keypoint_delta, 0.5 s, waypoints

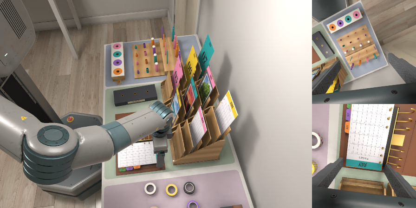R -32 880 386, -5 100 -1, -10 0 99, 110. L -62 489 984, 0 100 0, 18 0 98, 128. Camera 909, -4 82 57, 100 5 0

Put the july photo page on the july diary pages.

R443389537632470514631470514 L499500500501500500501500500
